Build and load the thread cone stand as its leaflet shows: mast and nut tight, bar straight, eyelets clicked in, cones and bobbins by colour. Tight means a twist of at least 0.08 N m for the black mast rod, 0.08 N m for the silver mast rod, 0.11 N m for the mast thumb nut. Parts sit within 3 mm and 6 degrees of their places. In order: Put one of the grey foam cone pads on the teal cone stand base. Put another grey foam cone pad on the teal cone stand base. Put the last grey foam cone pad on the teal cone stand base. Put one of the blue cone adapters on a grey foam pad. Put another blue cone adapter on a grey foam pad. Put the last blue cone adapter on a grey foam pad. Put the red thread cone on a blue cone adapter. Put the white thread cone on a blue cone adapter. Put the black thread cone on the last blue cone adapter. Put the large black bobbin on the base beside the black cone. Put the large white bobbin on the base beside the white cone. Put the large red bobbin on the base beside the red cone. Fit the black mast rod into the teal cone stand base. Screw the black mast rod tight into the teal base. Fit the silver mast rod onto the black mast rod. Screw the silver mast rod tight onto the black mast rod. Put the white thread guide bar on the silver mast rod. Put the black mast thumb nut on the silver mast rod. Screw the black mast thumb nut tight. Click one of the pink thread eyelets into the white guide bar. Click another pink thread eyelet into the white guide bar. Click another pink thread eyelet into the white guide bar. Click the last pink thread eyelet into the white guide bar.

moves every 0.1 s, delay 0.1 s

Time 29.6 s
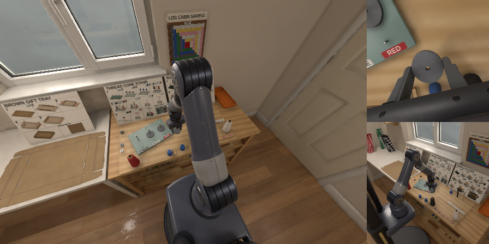C552 R480676368501600500589499546050e498548323

R444487490
R445487490
R445487490
R445487490
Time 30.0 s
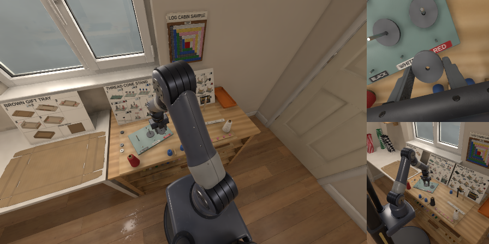C552 R458671365501600500589499546050e490548319

R445487490
R446488490
R448494491
R453501492
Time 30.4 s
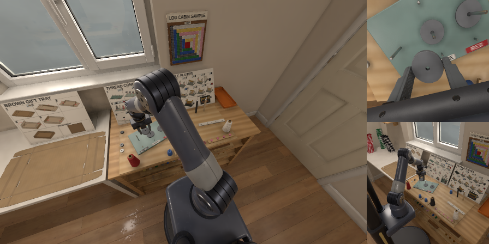C552 R431666361501600500589499546050e476554315

R470510495
R488515498
R498511499
R500504499500500501500
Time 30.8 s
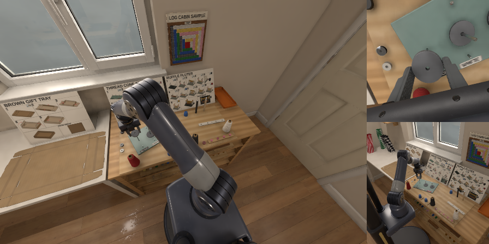C552 R420670359501600500589499546050e470559316

hold
R502499500
hold
hold
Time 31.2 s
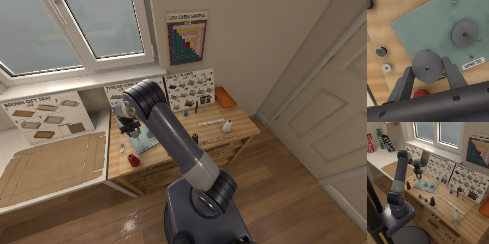C552 R419671359501600500589499546050e470559316

hold
R502498500
hold
hold
hold
